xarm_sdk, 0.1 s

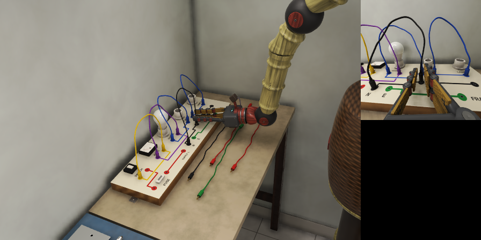R 716 -84 77, 98 10 -17, 10 -99 0, 19. Base. Camera 145 1004 878, 43 -71 -55, -88 -46 -9
arm.set_servo_cartesian([716.2, -84.3, 77.4, 179.3, -80.2, 6.5])
arm.set_gripper_position(121)
base.move(0.0, 0.0, 0.0)

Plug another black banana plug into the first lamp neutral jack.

arm.set_servo_cartesian([718.0, -84.6, 83.3, 178.6, -78.4, 7.3])
base.move(0.1, 0.0, 0.0)
